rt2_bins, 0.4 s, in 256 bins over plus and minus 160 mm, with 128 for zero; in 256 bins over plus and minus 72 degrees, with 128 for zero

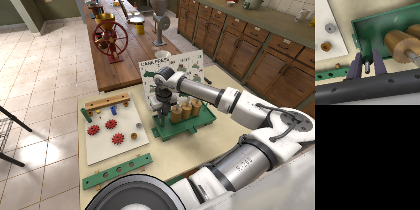R 609 -205 147, 0 0 -100, 0 -100 0, 23. Base. Head -22 49. Camera 243 -29 680, 61 -25 -75, -37 -93 0

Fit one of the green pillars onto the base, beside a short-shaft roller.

0 128 128 127 128 128 128 161 128 128 128 128 128
